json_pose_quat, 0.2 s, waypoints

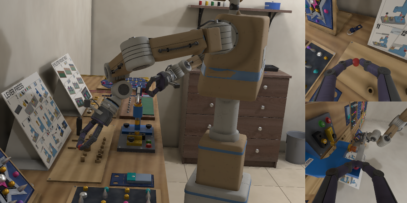R 344 39 206, 26 94 -21, -10 24 97, 0, tips 0 -6 145, 0 4 145. L 417 484 89, 36 54 -76, 77 -64 -9, 12, tips 0 15 145, 0 -14 146. Base. Camera -182 1578 562, 30 -92 -24, -95 -32 5
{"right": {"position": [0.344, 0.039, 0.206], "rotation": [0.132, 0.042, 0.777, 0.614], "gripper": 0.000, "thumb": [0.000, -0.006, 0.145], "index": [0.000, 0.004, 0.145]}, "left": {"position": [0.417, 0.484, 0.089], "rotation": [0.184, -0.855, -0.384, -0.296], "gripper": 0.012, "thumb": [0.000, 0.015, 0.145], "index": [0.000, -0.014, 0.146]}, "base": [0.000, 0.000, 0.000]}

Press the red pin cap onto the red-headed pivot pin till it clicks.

{"right": {"position": [0.345, 0.040, 0.206], "rotation": [0.133, 0.043, 0.777, 0.613], "thumb": [0.000, 0.013, 0.134], "index": [0.000, -0.022, 0.129]}, "left": {"position": [0.418, 0.476, 0.095], "rotation": [0.182, -0.863, -0.380, -0.279], "gripper": 0.000, "thumb": [0.000, 0.009, 0.143], "index": [0.000, -0.005, 0.143]}}
